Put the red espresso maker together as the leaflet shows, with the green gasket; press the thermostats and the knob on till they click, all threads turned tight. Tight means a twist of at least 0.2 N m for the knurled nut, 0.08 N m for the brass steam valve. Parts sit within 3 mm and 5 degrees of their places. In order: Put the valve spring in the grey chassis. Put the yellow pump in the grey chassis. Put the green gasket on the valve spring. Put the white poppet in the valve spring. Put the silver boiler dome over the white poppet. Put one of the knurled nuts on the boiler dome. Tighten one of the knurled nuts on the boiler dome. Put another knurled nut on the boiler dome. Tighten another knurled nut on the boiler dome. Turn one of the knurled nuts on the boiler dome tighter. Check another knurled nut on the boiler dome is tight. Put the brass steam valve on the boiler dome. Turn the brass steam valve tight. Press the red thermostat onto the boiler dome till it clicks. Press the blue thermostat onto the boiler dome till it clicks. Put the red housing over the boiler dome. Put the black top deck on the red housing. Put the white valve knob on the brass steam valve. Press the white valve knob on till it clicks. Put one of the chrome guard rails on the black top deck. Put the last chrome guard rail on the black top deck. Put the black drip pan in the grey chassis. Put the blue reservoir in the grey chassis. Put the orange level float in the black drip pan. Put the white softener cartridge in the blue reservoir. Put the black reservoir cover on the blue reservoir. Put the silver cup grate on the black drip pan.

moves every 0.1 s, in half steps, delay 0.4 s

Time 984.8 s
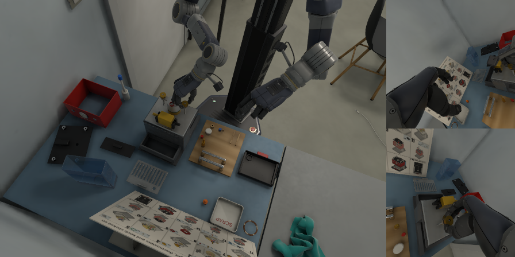C561 R502709395501600500407501463020t513529625i524563626m506564625r490543556l478541551e502669479 L551662355477597488586526544064t515493625i524414626m507414626r490459566l479461559e622673413

R501498502500480500500t501496500i500506500r500498504l500499502
R500498504500448500500t502498500i500504500m500501500l501498505
R498500505500418500500r500498507l500499504e487516570
R500500504499404498500r500500504
R500498504497400499500t501501500r500500502l500500502e478502558
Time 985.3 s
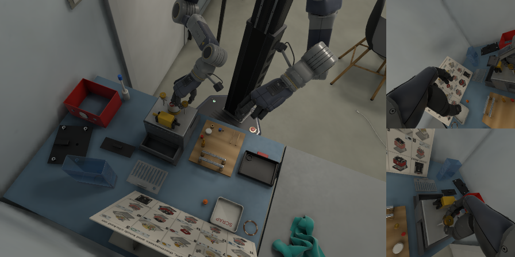C561 R502709395501600500409501459027t513525625i524566626m506569625r490543556l478541551e502670481 L551662355477597488586526544064t515493625i524414626m507414626r490459566l479461559e622673413

R499498503497400499500r500500502
R498498501499402498500r500500502
R498498501499402498500r500500502l500500502
R498498504499400498500r500500502
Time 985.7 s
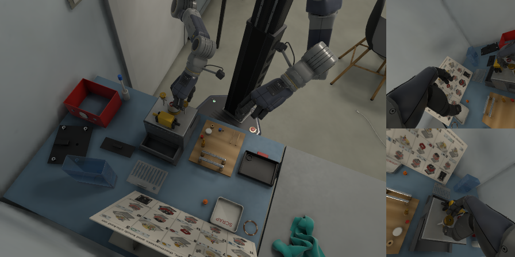C561 R503709395501600501450502413030t514524625i524569626m506569626r490541562l478540556e498672495 L551662355477596488586526544064t515493625i524414626m507414626r490459566l479461559e622673413

R498498504499400498500
R498498501499402498500l501500501
R500496500499402498500r500499501
R502494499499400498500
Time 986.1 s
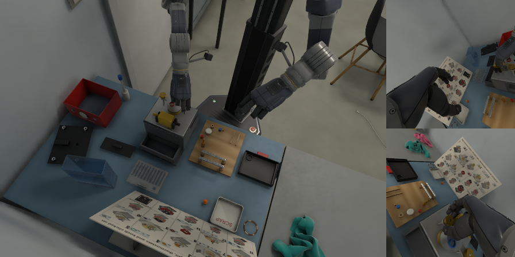C561 R502710395500600501533501406029t515525625i524569626m506569626r490541565l478540558e484664495 L551662355477597488586526544064t515493625i524414626m507414626r490459566l479461559e622673413

R503496498499400498500l500499501
R503496501499400498500
R503496501499400498500
R503496501500408500500
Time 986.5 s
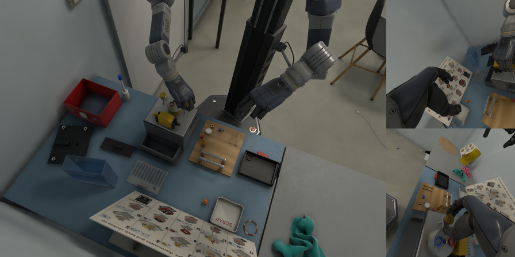C561 R502710395500600500589501454029t515525625i524569626m506569626r490540566l479540559e476653480 L551662355477597488586526544064t515493625i524414626m507414626r490459566l479461559e622673413

R503496501500444500500
hold
R498500505
hold
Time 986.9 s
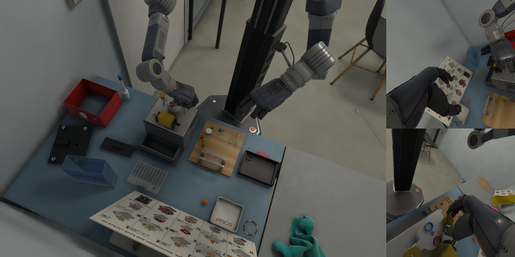C561 R502709395501600500596499527029t515525625i524569626m506569626r490540566l479539560e483641457 L551662355477597488586526544064t515493625i524414626m507414626r490459566l479461559e622673413

R498500505500500500500
hold
hold
R498498505t500506500i500494500m500495500
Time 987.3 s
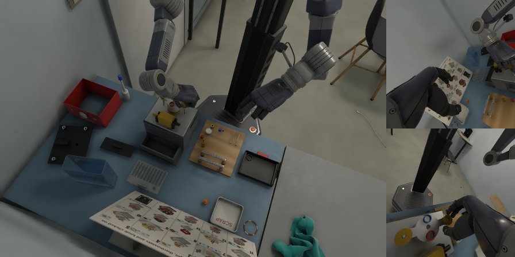C561 R502709395501600500594499534029t515525625i524569626m506569626r490540566l479539560e485640454 L551662355477597488586526544064t515493625i524414626m507414626r490459566l479461559e622673413

R496498509i500493500m500494500
Rt500506500i500493500m500494500
R498498505500502500500t500506499i500497499m500499499e496494500
R499498503500508500500i500496498m500497498l500500499e492494507
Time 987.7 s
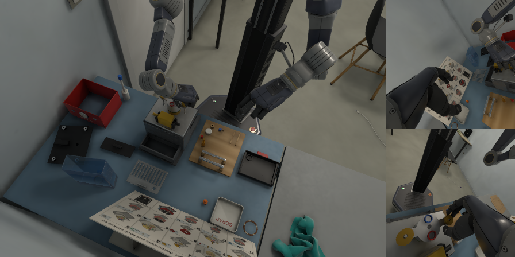C561 R502709395501600500594499535029t515525625i524569626m506569626r490540566l479539560e485640455 L551662355477597488586526544064t515493625i524414626m507414626r490459566l479461559e622673413

R498500504500520500500t501510497i499495498m500495498r500500498l501501498
R498500505500552500500t502512496i499492498m500492497r500500497l501500497
R501500506499584503500t502508498i499495499m500494498r500500497l501501497
R501498506498598501500t502508498i499494499r500500497
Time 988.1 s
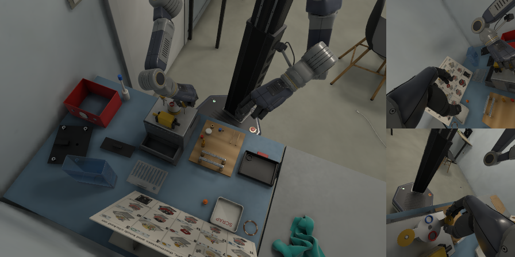C561 R502709395501600500594499533020t515530625i524564626m506566626r490540566l479539560e484639456 L551662355477596488586526544064t515493625i524414626m507414626r490459566l479461559e622673413

R500498504500600500500t502510498m500493498r500500497l501500498e482552602
R500500504500600500500t502511497i498494498r500500497l500500498
R500500504500600500500i498493498m500492497r500500497l500500498
R502500503500598500500t503511497r500500497l500500498
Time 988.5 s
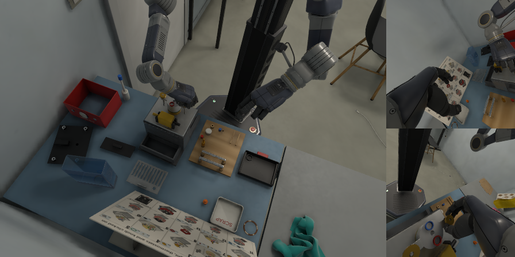C561 R502709396500600500597500478019t514531624i524563626m506565626r490540563l479540556e477649474 L551662355477597488586526544064t515493625i524414626m507414626r490459566l479461559e622673413

R501500502500596500500l500501498
R501500502500598500500m499492497r500501498l500501498
R501500502499600503500
R503500501499600503500
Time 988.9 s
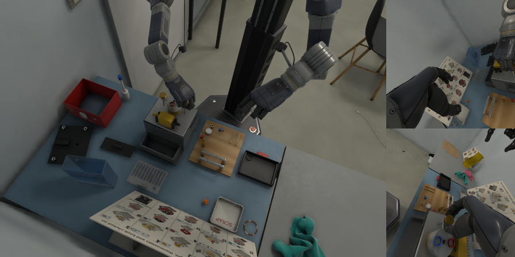C561 R502709396500600501563500422019t514531624i524564626m507566626r490540560l479540554e479660492 L551662355477597488586526544064t515493625i524414626m507414626r490459566l479461559e622673413

R502500499501600502500t501511497r499501499l500501499e559526478
R500500500501600502500
R500500500501600502500
R500498500501602502500m500495498r500501499e512484420
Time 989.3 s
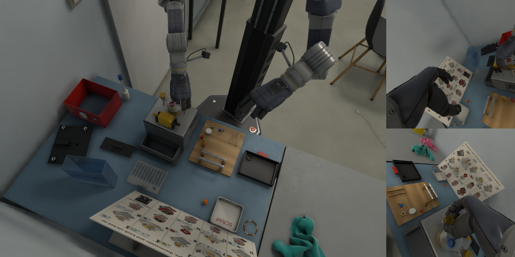C561 R503709395501600500483500401018t516531625i524563626m506564625r491540558l479541552e494670498 L551662355477597488586526544064t515493625i524414626m507414626r490459566l479461559e622673413

R499498498501596502500
R500498500501562502500
R501496502501524502500
R499498503501504502500i499495498r500501499
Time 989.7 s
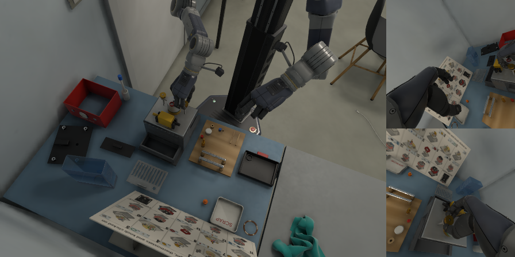C561 R503709395502600500419501441019t516530625i524563626m506564625r490541557l478542551e500670486 L551662355477597488586526544064t515493625i524414626m507414626r490459566l479461559e622673413

R499498503t501510497i500497499m500496499
Rt501508498i500498499m500497499r500501500
Rt500503500i500499500m500499500
Rt500499500i499500500m500501500r500499500
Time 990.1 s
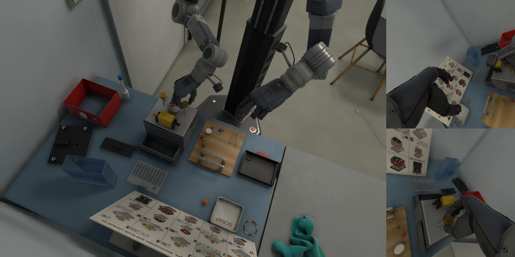C561 R502709395501600500406501465019t515530625i523562625m506564625r490542556l478542551e502668478 L551662355477597488586526544064t515493625i524414626m507414626r490459566l479461559e622673413

Rt500498500i499502500m500502500r500499500
R499500503t501497500i500503500m500503500
R499500503500494500500t501497500i500504500m500504500
R500500504500482500500t501497500i500505500m500502500r500499502l500499501
R500500504500452500500i500503500r500499506l500498505
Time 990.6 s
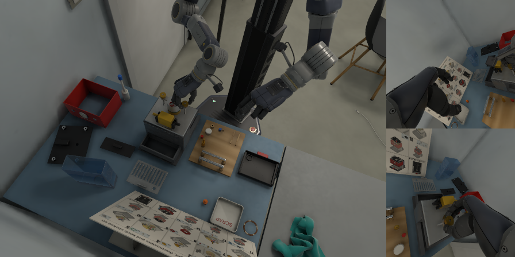C561 R502709395501600500406501465022t514527625i523563626m506565625r490542556l478542551e501668478 L551662355477597488586526544064t515493625i524414626m507414626r490459566l479461559e622673413

R501500506500418500500t500500499r500499505l500499504e484518569
R501500506499404498500l500499503
R501498506497400499500r500500502l501498503e479506565
R500498504497400499500r500500502l501499503
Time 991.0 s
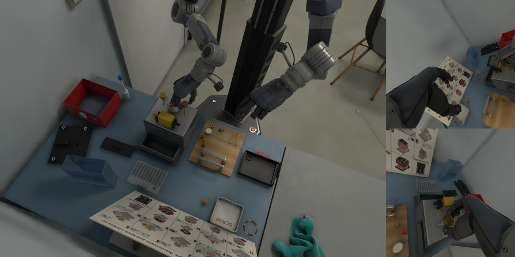C561 R502710394501600501419501441030t515524625i523569626m506569625r490541560l478540554e501670483 L551663355477597488586526544064t515493625i524414626m507414626r490459566l479461559e622673413

R498498504499400498500
R498498504499400498500r500500502l500500502
R498500505499400498500r500500502
R498500505499400498500r500500502l500500501
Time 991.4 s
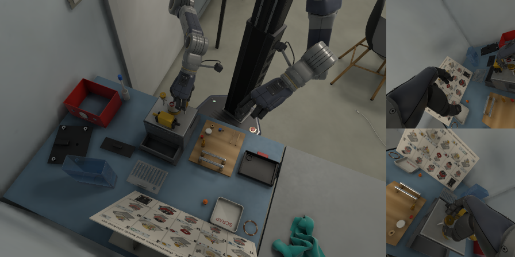C561 R503709395500600501482501402029t515525624i523569626m506568625r490540563l479539558e495671497 L551662355477596488586526544064t515493625i524414626m507414626r490459566l479461559e622673413

R498498504499400498500
R498496501499400498500r500500501
R500496500501400497500m501500500
R501496502499400498500
